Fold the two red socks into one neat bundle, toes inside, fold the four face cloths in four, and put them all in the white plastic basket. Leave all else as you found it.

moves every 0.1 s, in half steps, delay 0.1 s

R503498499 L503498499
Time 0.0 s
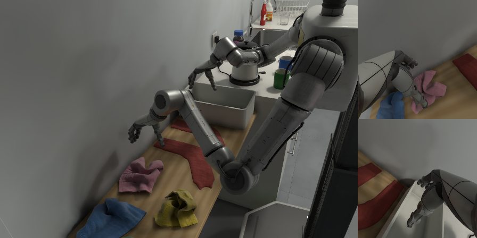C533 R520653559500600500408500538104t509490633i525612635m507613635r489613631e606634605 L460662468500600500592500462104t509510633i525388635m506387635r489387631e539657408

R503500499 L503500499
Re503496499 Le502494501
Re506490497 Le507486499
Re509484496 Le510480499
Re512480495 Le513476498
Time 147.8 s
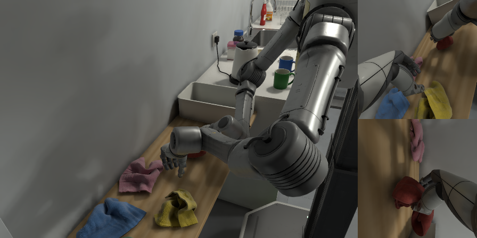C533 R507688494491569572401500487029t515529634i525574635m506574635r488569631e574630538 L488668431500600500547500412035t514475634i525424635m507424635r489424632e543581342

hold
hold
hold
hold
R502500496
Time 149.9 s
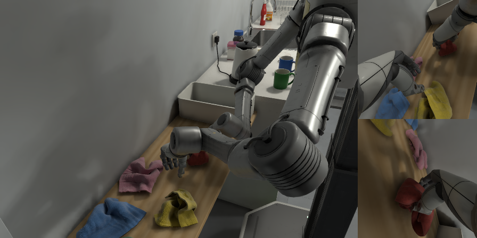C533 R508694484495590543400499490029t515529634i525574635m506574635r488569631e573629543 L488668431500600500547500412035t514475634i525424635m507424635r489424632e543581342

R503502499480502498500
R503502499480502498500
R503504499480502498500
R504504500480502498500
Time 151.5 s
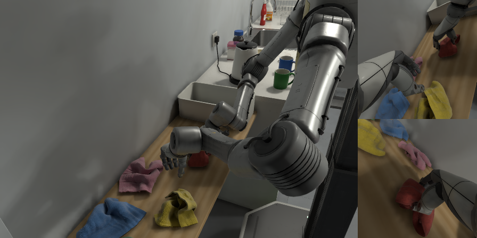C533 R508698482500600500400500495029t515529634i525574635m506574635r488569631e582633557 L488668431500600500547500412035t514475634i525424635m507424635r489424632e543581342

hold
hold
R502490501
R501482503500502500500
R501470507
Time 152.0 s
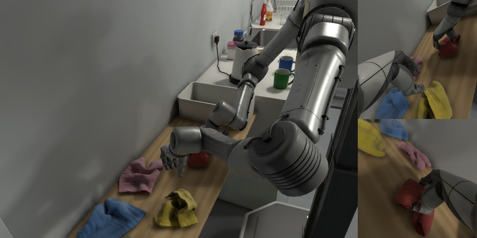C533 R508697482500600500400500496029t515529634i525574635m506574635r488569631e582633557 L488668431500600500547500412035t514475634i525424635m507424635r489424632e543581342

R501462510500502500500e486488513
R500456512500504500500
R500454512500504500500
R500454516501504498500
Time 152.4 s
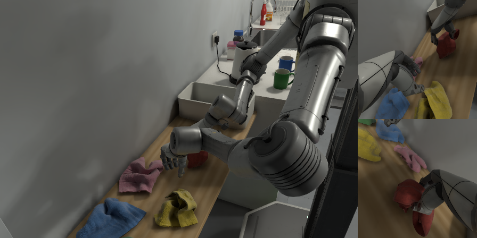C533 R508688484500600500400500498029t515529634i525574635m506574635r488569631e580630561 L488668431500600500547500412035t514475634i525424635m507424635r489424632e543581342

R500456521501506498500
R500456525500506500500
R501458528500506500500e493486521
R499458531500508500500e493484521
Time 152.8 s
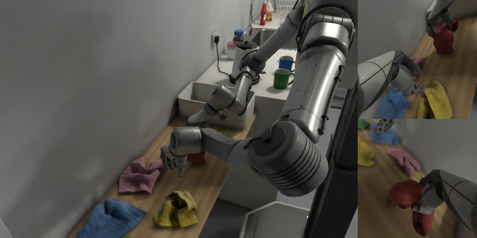C533 R508680488500600500400500502029t515529634i525574635m506574635r488569631e580629564 L488668431500600500547500412035t514475634i525424635m507424635r489424632e543581342

R500460534500508500500e496486520
R500460537500508500500e497488521
R501462539502510501500e498488524
R498464540502510501500
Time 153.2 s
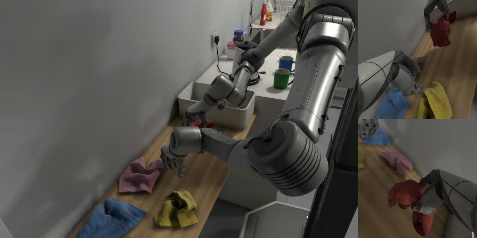C533 R507671496500600500400500509029t515529634i525574635m506574635r488569631e580626570 L488668431500600500547500412035t514475634i525424635m507424635r489424632e543581342

R499466543500508500500
R501468544500508500500
R501470544500508500500
R502474542500508500500
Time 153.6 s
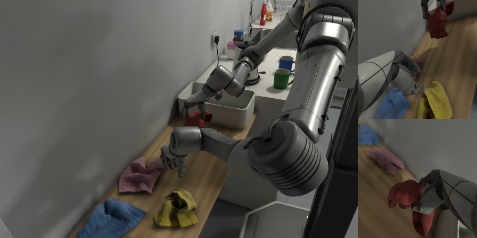C533 R507664505500600500401500515029t515529634i525574635m506574635r488569631e581624576 L488668431500600500547500412035t514475634i525424635m507424635r489424632e543581342

R502476542500508500500
R503476540501508498500
R504478543501508498500e504486525
R504480543500506500500e505484528
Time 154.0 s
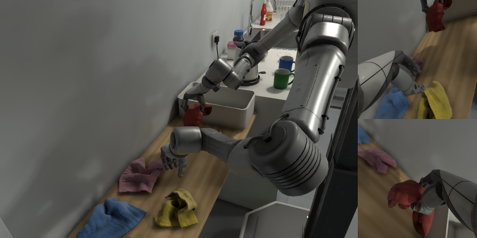C533 R507660514501600500402501521029t515529634i525574635m506574635r488569631e583622581 L488668431500600500547500412035t514475634i525424635m507424635r489424632e543581342

R505480546502506501500e510486528
R505480544502508501500e511488526
R506480547500508500500
R505482546500506500500
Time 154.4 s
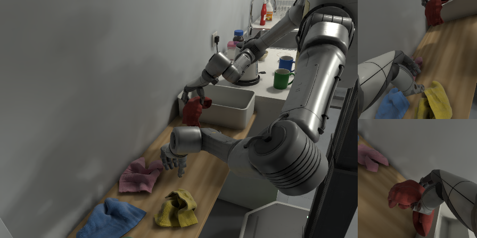C533 R507656523500600500403500526029t515529634i525574635m506574635r488569631e586619587 L488668431500600500547500412035t514475634i525424635m507424635r489424632e543581342

R505482549500506500500
R507484550500506500500
R507484550500506500500
R507486550500506500500
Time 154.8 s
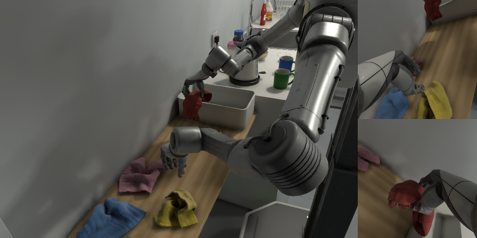C533 R508653533500600500405500530029t515529634i525574635m506574635r488569631e590617593 L488668431500600500547500412035t514475634i525424635m507424635r489424632e543581342

R507488550500506500500e516482529
R508490548500506500500
R507492545502506501500
R506494535
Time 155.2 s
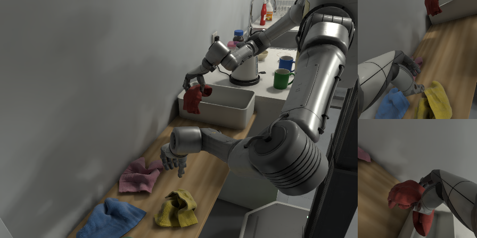C533 R509651543500600500406500534029t515529634i525574635m506574635r488569631e594614599 L488668431500600500547500412035t514475634i525424635m507424635r489424632e543581342

R504496525500502500500
R504498514
hold
hold
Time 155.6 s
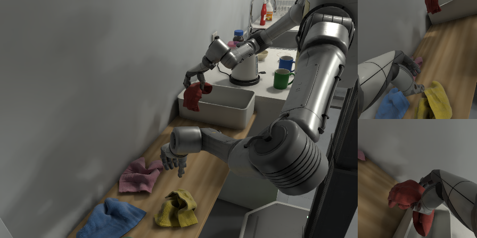C533 R510651547500600500406500535029t515529634i525574635m506574635r488569631e596613600 L488668431500600500547500412035t514475634i525424635m507424635r489424632e543581342

hold
hold
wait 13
R504494509
R505490516503502499500
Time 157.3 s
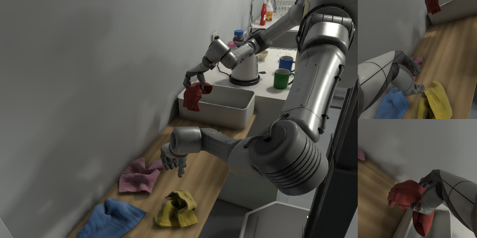C533 R510650547500600500406500535029t515529634i525574635m506574635r488569631e596613601 L488668431500600500547500412035t514475634i525424635m507424635r489424632e543581342

R506484526
R509482533505502498500
R510482540506504497500
R510482544508504498500e506476522
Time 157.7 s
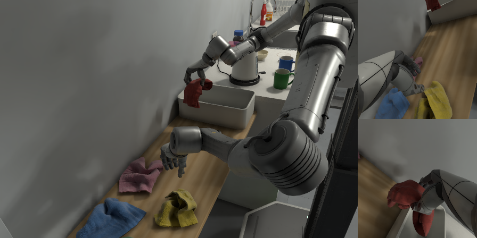C533 R511647554502600504407500537029t515529634i525574635m506574635r488569631e598610604 L488668431500600500547500412035t514475634i525424635m507424635r489424632e543581342

R510484544508502498500e508474523
R512486545508502498500e511476522
R513490543506504497500e510482519
R512492545508504498500e511482517
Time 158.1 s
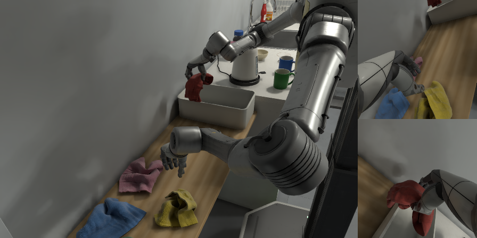C533 R513645563504600509408500539029t515529634i525574635m506574635r488569631e600605608 L488668431500600500547500412035t514475634i525424635m507424635r489424632e543581342

R512496545509504496500
R513498546509504496500
R515502547509504496500
R518504551511502497500
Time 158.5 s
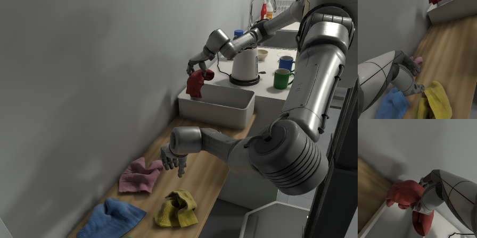C533 R515645573507599515409500541029t515529634i525574635m506574635r488569631e604602612 L488668431500600500547500412035t514475634i525424635m507424635r489424632e543581342

R517508553512502495500
R518512555512504495500
R517516553512504495500
R515518547512504495500e512488511
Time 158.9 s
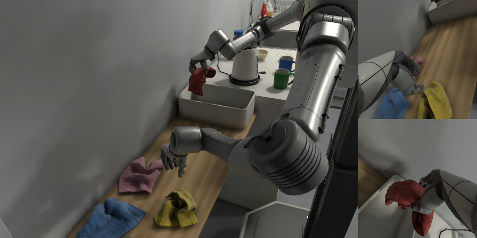C533 R519647584511597523410500543029t515529634i525574635m506574635r488569631e608600614 L488668431500600500547500412035t514475634i525424635m507424635r489424632e543581342

R514518537512502495500
R510518531512502495500
R507522520509502496500
R504524509509502496500
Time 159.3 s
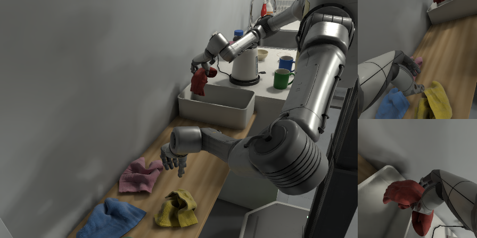C533 R521651591515594530410500545029t515529634i525574635m506574635r488569631e609599615 L488668431500600500547500412035t514475634i525424635m507424635r489424632e543581342

R504528505509500496500
R504532502509500496500
R504538502506500497500
R504544502506500497500
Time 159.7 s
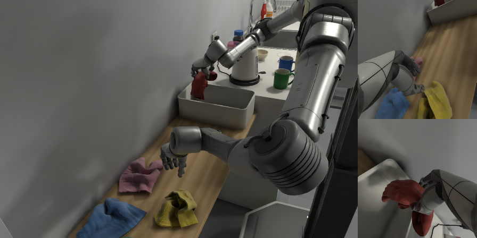C533 R521658592518592536411500545029t515529634i525574635m506574635r488569631e608603613 L488668431500600500547500412035t514475634i525424635m507424635r489424632e543581342

R504550502506500497500e492518486
R503552499508500498500
R502552501507500499500
R503548499505500498500
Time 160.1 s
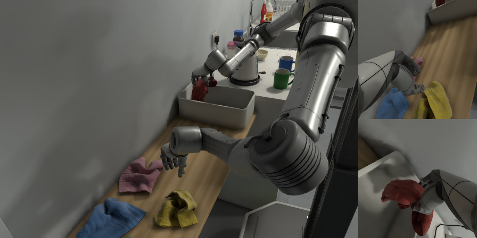C533 R521669592520589540411500545029t515529634i525574635m506574635r488569631e607607609 L488668431500600500547500412035t514475634i525424635m507424635r489424632e543581342

R504538502
R503526499503498499500
R503514499
R504504502500500500500
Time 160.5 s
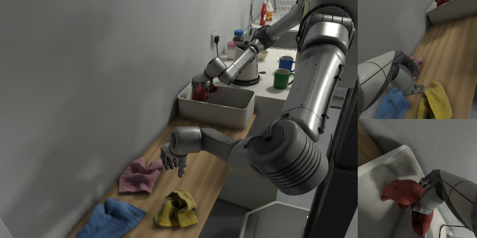C533 R521676592521588543410500544029t515529634i525574635m506574635r488569631e606610607 L488668431500600500547500412035t514475634i525424635m507424635r489424632e543581342

R504498502
hold
hold
hold
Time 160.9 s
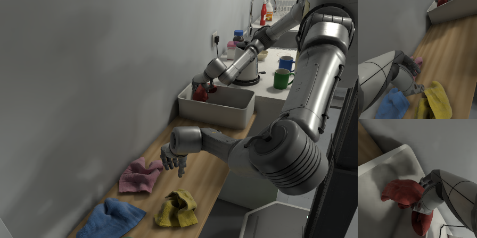C533 R521676592521588542411500545029t515529634i525574635m506574635r488569631e606610607 L488668431500600500547500412035t514475634i525424635m507424635r489424632e543581342

hold
R502502501
R500504500
R501508498
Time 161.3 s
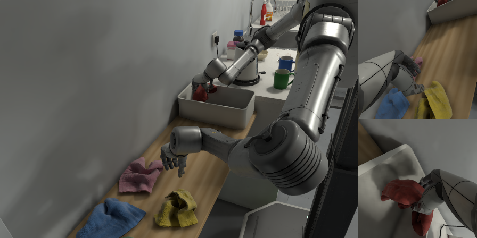C533 R521676592521588542411500545029t515529634i525574635m506574635r488569631e606610607 L488668431500600500547500412035t514475634i525424635m507424635r489424632e543581342

R502512496
R500514496
R500514496
R500514496e491502495
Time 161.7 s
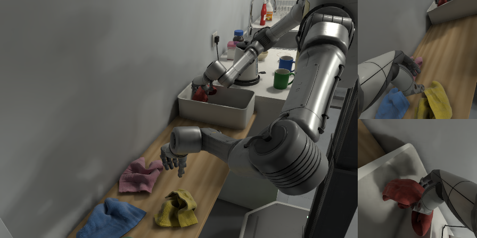C533 R521679591521588542411500545029t515529634i525574635m506574635r488569631e606612605 L488668431500600500547500412035t514475634i525424635m507424635r489424632e543581342

R498516495
R498514495
R499514493
R499512493497500501500
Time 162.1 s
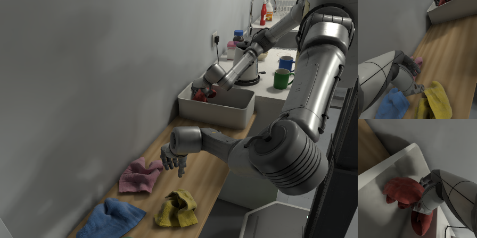C533 R520682590521588542411500545029t515529634i525574635m506574635r488569631e604613604 L488668431500600500547500412035t514475634i525424635m507424635r489424632e543581342

R499512493496500503500
R499510493494500503500
R498510492494500503500
R498510492494500503500
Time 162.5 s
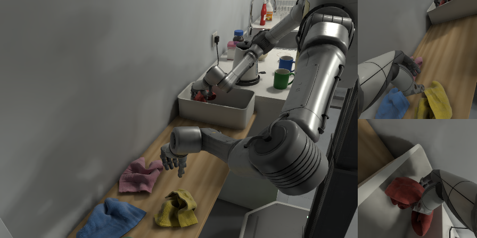C533 R519685588520590539411500545029t515529634i525574635m506574635r488569631e605614603 L488668431500600500547500412035t514475634i525424635m507424635r489424632e543581342

R497510489493500505500
R499508490491500504500
R498508492491500504500
R499506493
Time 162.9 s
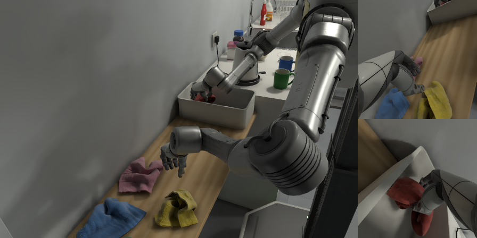C533 R518688586517593534411500545029t515529634i525574635m506574635r488569631e606616602 L488668431500600500547500412035t514475634i525424635m507424635r489424632e543581342

R500504496496500503500
hold
hold
hold
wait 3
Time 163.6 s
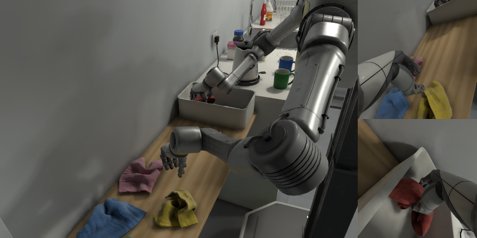C533 R518688585516593532411500545029t515529634i525574635m506574635r488569631e606616602 L488668431500600500547500412035t514475634i525424635m507424635r489424632e543581342

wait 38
R501500498497500501500
R499502497496500503500
R500506496493500505500
R500508496490500506500
R498508495490498506500
